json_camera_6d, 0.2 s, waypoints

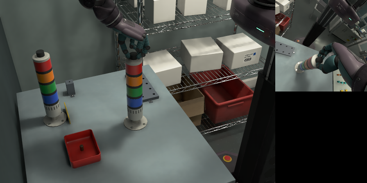R -13 -120 1043, 1 79 61, 99 -9 9, 18, tips 15 30 124, 24 63 125, 6 62 124, -10 43 56, -22 41 51. Base. Camera 833, -2 -80 -60
{"arm": {"position": [-0.013, -0.120, 1.043], "rotation": [-0.124, -0.602, 0.789, 0.992, -0.085, 0.091], "gripper": 0.018, "thumb": [0.015, 0.030, 0.124], "index": [0.024, 0.063, 0.125], "middle": [0.006, 0.062, 0.124], "ring": [-0.010, 0.043, 0.056], "little": [-0.022, 0.041, 0.051]}, "base": [0.000, 0.000, 0.000]}

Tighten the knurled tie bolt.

{"arm": {"position": [-0.012, -0.120, 1.044], "rotation": [0.397, -0.560, 0.727, 0.918, 0.228, -0.326], "gripper": 0.003, "thumb": [0.020, 0.051, 0.116], "index": [0.022, 0.054, 0.122], "middle": [0.006, 0.056, 0.122], "ring": [-0.010, 0.041, 0.056], "little": [-0.021, 0.041, 0.051]}, "base": [0.000, 0.000, 0.000]}
